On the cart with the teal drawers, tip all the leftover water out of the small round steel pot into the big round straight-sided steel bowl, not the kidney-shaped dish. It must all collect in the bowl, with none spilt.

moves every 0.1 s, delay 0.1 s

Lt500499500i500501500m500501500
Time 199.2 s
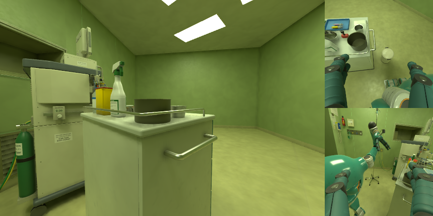C503 R556438265403507523522485596126t500425646i512574647m488574647e604503221 L465441298554574540559500420126t500575645i512426647m488426647e386450298

L501501504t500495500i500505500m500505500
L503503510t500495500i500505500m500505500
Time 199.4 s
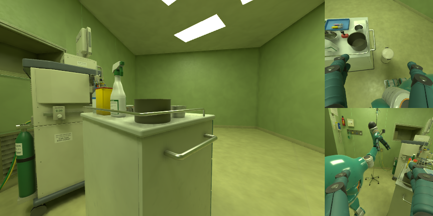C503 R556438265403507523522485596126t500425646i512574647m488574647e604503221 L465441298554574540559500420126t500574646i512427647m488427647e386450298

L506507521500501501500t500495500i500505500m500505500
L509511533500502501500i500501500m500501500
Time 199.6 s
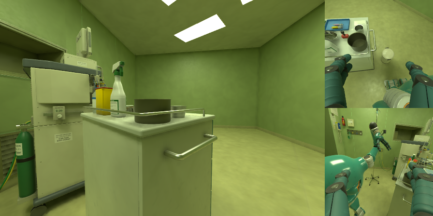C503 R556438265403507523522485596126t500425646i512574647m488574647e604503221 L466442301554574540559500419122t500570646i512431647m488431647e386451299

L512513542500502501500t500494502i500505501m500505501
L513515548500502501500t500499500i500502500m500502500
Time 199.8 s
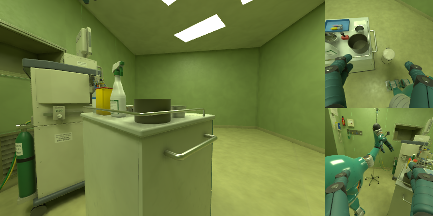C503 R556438265403507524522485596126t500425646i512574647m488574647e604503221 L469445309554575538558500418119t500568646i512432647m488432647e386453301

L514517550500502501500t500495501i500505501m500505501
L514517550500502501500t500487502i500511502m500511502
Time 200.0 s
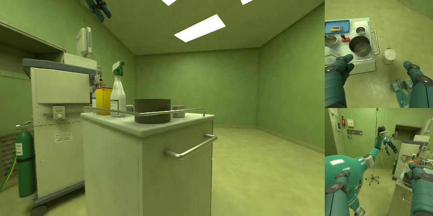C503 R556438265403507524522485596126t500425646i512574647m488574647e604503221 L472448320554576537556500417114t500566646i512435647m488435647e386455302

L514517549500502501500t500499500i500501500m500501500
L515519549500502501500t500506498i500496498m500496498
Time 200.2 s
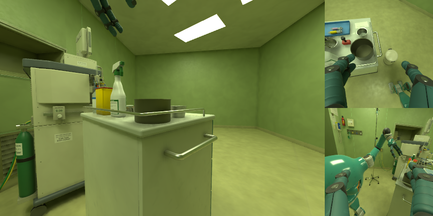C503 R556438265403507524522485596126t500425646i512574647m488574647e604503221 L475452331554576535554500416101t500559648i512441648m488441648e386455302

L516519549i500493498m500493498
L516520549501502501500
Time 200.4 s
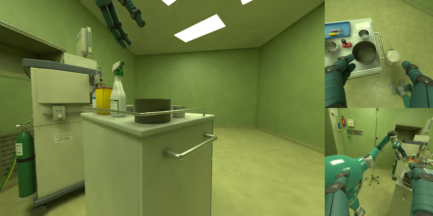C503 R556438265403507524522485596126t500425646i512574647m488574647e604503221 L479456341554577534553500415111t500565646i512437647m488437647e388454304

L516521548500503501500
L516521547500502501500
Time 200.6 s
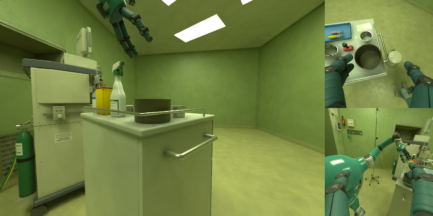C503 R556438265403507524522485596126t500425646i512574647m488574647e604503221 L482461352554577533551500414115t500567646i512434647m488434647e390453307

L517523547500502501500
L518524546500502501500
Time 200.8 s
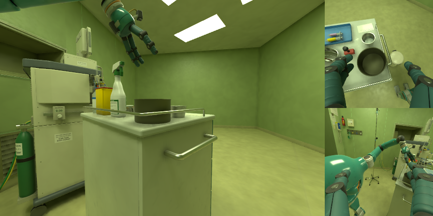C503 R556438265403507524522485596126t500425646i512574647m488574647e604503221 L486465362554578531550500413116t500567645i512434647m488434647e394452312

L519526545500502501500
L520527542500502501500
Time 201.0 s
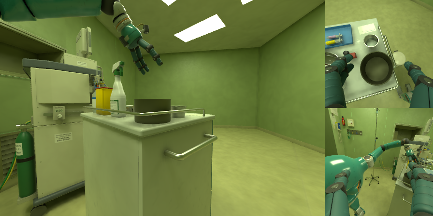C503 R556438265403507524522485596126t500425646i512574647m488574647e604503221 L490471372554579530548500412116t500567645i512434647m488434647e398451317

L521529540500502500500
L522532537500502500500
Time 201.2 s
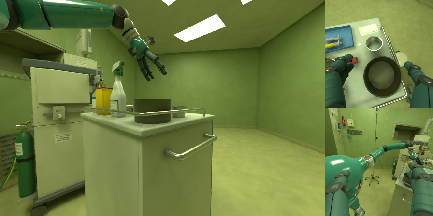C503 R556438265403507524522485596126t500425646i512574647m488574647e604503221 L495477381554579528546500411116t500567645i512434647m488434647e403451322

L520531530500502501500
L518529522
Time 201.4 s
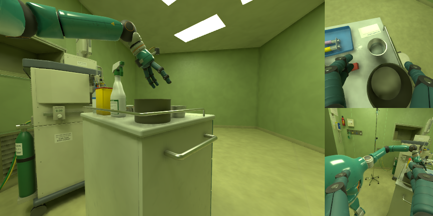C503 R556438265403507524522485596126t500425646i512574647m488574647e604503221 L500484389554580527544500410116t500567645i512434647m488434647e409453327

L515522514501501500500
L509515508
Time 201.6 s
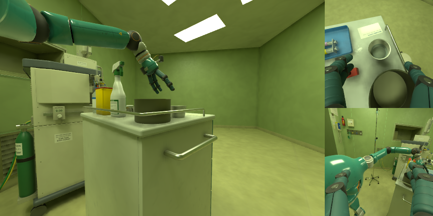C503 R556438265403507524522485596126t500425646i512574647m488574647e604503221 L503490393554580526543500410116t500567645i512434647m488434647e413454331

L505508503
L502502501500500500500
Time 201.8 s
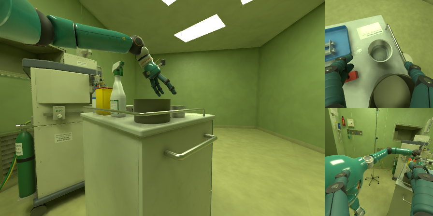C503 R556438265403507524522485596126t500425646i512574647m488574647e604503221 L505493394554580526543501410116t500567645i512434647m488434647e415455333

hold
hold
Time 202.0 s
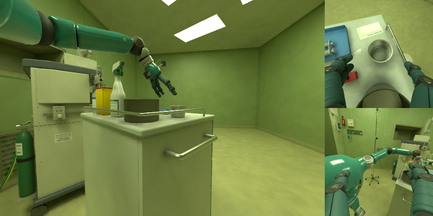C503 R556438265403507524522485596126t500425646i512574647m488574647e604503221 L505493394554580526543501410116t500567645i512434647m488434647e416455333

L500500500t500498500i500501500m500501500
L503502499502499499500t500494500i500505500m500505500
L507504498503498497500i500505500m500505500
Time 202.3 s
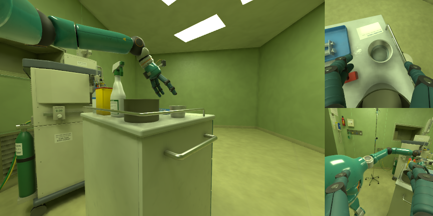C503 R556438265403507523522485596126t500425646i512574647m488574647e604503221 L505493394554580526543501410115t500567645i512434647m488434647e416455333

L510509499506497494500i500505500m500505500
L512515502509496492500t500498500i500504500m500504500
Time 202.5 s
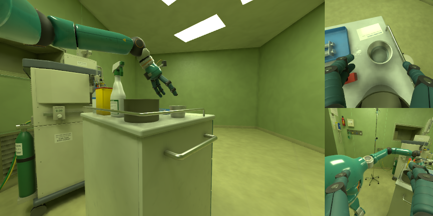C503 R556438265403507523522485596126t500425646i512574647m488574647e604503221 L507494394555578529544502410107t500562645i512438647m488438647e415456333

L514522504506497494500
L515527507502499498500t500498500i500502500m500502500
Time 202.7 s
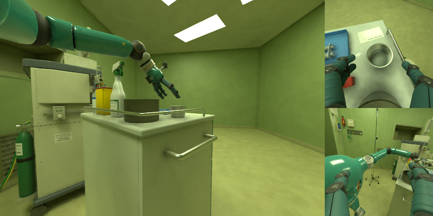C503 R556438265403507523522485596126t500425646i512574647m488574647e604503221 L510497395559573536547505412104t500561645i512440647m488440647e414456332

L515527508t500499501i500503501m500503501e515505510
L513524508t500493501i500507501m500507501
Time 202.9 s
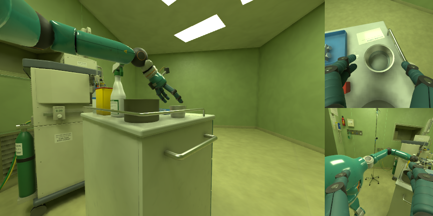C503 R556438265403507523522485596126t500425646i512574647m488574647e604503221 L513503396560571538548506413101t500560645i512442646m488442646e416457334

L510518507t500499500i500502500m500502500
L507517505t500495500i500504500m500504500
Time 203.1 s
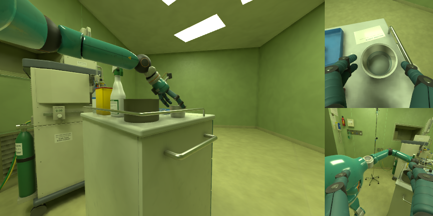C503 R556438265403507523522485596126t500425646i512574647m488574647e604503221 L516508398560571538548506413097t500558646i512444647m488444647e419458336

L505511503t500502499i500496499m500496499
L503505502
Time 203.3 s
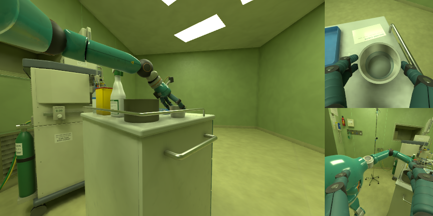C503 R556438265403507523522485596126t500425646i512574647m488574647e604503221 L518512399560571538548506413093t500556646i512446647m488446647e421460337

L501502501
hold
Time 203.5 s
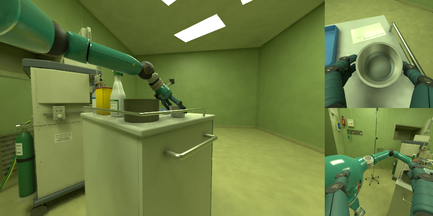C503 R556438265403507523522485596126t500425646i512574647m488574647e604503221 L519513400560571538548506413096t500557646i512444647m488444647e422460337

hold
hold
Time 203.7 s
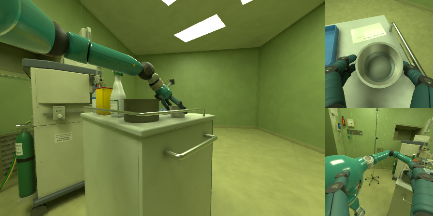C503 R556438265403507523522485596126t500425646i512574647m488574647e604503221 L519513400560571538548506413099t500558645i512443646m488443646e422460338

Lt500493500i500506500m500506500
hold
Li500506500m500506500
Lt500499500i500506500m500506500
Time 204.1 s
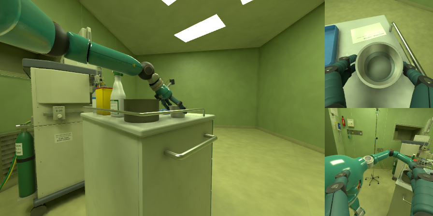C503 R556438265403507523522485596126t500425646i512574647m488574647e604503221 L519513400560571538548506413089t500553645i512447646m488447646e422460338

Li500506500m500506500
Lt500499500i500506500m500506500
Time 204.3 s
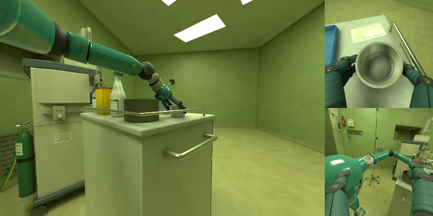C503 R556438265403507523522485596126t500425646i512574647m488574647e604503221 L519513400560571538548506413085t500552645i512450646m488450646e422460338

Lt500497500i500506500m500506500
Lt500496500i500506500m500506500
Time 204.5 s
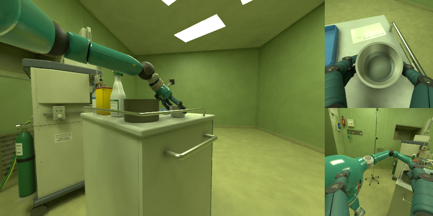C503 R556438265403507523522485596126t500425646i512574647m488574647e604503221 L519513400560571538548506413082t500552645i512453646m488453646e422460338

Lt500496500i500500501m500506500
Lt500499500m500505500
